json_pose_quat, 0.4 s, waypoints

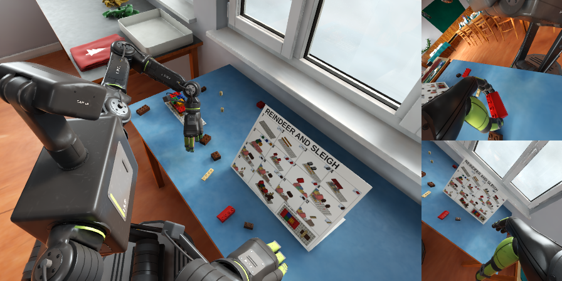R 381 -243 337, 0 0 -100, 83 56 0, 96, tips 15 -12 123, 21 106 124, 4 106 125, -13 107 122, -28 104 102. L 266 331 64, 0 0 -100, 8 100 0, 57, tips 15 -10 124, 23 -82 125, 6 -82 125, -10 -42 56, -22 -42 51. Base. Camera 316 -372 875, 3 66 -75, 100 -8 -2
{"right": {"position": [0.381, -0.243, 0.337], "rotation": [0.001, 0.467, 0.884, -0.002], "gripper": 0.096, "thumb": [0.015, -0.012, 0.123], "index": [0.021, 0.106, 0.124], "middle": [0.004, 0.106, 0.125], "ring": [-0.013, 0.107, 0.122], "little": [-0.028, 0.104, 0.102]}, "left": {"position": [0.266, 0.331, 0.064], "rotation": [0.001, -0.039, -0.999, -0.001], "gripper": 0.057, "thumb": [0.015, -0.010, 0.124], "index": [0.023, -0.082, 0.125], "middle": [0.006, -0.082, 0.125], "ring": [-0.010, -0.042, 0.056], "little": [-0.022, -0.042, 0.051]}, "base": [0.000, 0.000, 0.000]}

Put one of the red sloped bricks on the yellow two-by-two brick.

{"left": {"position": [0.260, 0.389, 0.069], "rotation": [-0.003, 0.200, -0.980, -0.002], "gripper": 0.043, "thumb": [0.017, -0.046, 0.116], "index": [0.022, -0.064, 0.122], "middle": [0.005, -0.064, 0.120], "ring": [-0.010, -0.041, 0.057], "little": [-0.021, -0.042, 0.051]}}
